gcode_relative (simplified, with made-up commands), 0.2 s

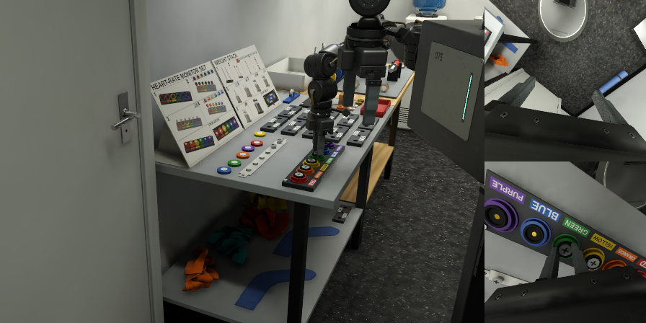R 259 -530 46, 0 0 -100, -17 99 0, 24. L 372 110 385, 0 0 -100, 0 100 0, 110. Base. Camera 696 990 656, -11 -92 -39, -99 11 2

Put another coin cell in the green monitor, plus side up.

T1 G91 G1 X0.0 Y0.0 Z0.0 A0.0 B0.0 C0.0 S37.8
